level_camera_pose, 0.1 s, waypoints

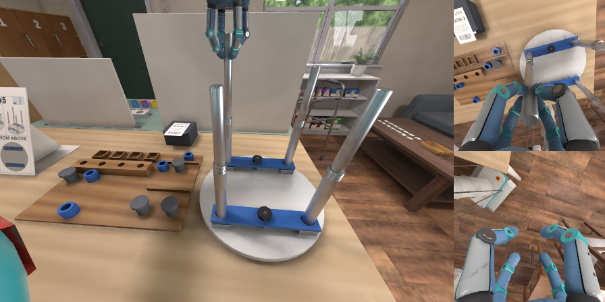R 456 -14 -112, 0 100 0, 85 0 -52, 47, tips 0 -30 123, 29 0 123, 0 30 123, -30 0 123. L 3 23 404, 0 100 1, 90 0 43, 13, tips 0 12 122, 12 0 123, 0 -14 122, -15 0 122. Base. Head 32 36. Camera 1172, 0 59 81, 100 0 0
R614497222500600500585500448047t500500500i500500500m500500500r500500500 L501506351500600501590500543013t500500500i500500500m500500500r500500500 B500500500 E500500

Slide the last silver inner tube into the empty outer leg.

R614496222500600500585500448046 L501508351500600501590500543000t500482489i472500480m500526483r528500481 E499500
